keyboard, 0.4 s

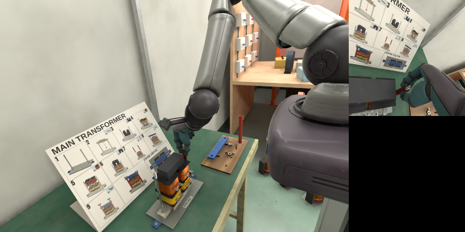R -13 384 544, -2 100 1, -44 -2 90, 7, tips 15 31 124, 24 53 126, 6 54 125, -10 43 56, -22 42 51. Base. Camera 539, -5 42 91, 99 12 0

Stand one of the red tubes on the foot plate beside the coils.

> z2 thumb -2 -8 2 index 2 8 2 middle 0 4 1
